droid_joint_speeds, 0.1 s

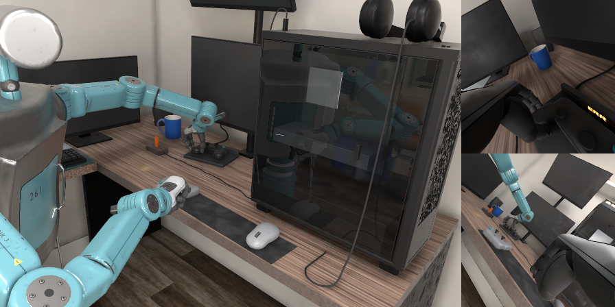R joints 74 37 -77 118 -142 26 -152, 492 55 105, 24 54 -81, 33 74 59, 0, tips 21 44 81, 17 47 124, 6 44 74. L joints 102 63 -105 64 63 -97 150, 502 641 40, 16 22 -96, 78 -62 -1, 33, tips 15 -21 124, 21 -69 125, 4 -69 125. Torso joints 167. Camera 575 -824 602, 4 93 -37, 100 -3 4

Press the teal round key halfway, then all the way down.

[0.00, -0.01, 0.00, -0.01, 0.00, 0.01, 0.00, 1.00, 0.000, 0.000, 0.000, 0.000, 0.000, 0.000, 0.000, 0.000, 0.000, -0.04, 0.00, 0.00, -0.01, 0.00, 0.04, 0.01, 0.81, 0.000, 0.000, 0.000, 0.000, 0.000, 0.000, 0.000, 0.000, 0.000, 0.000]
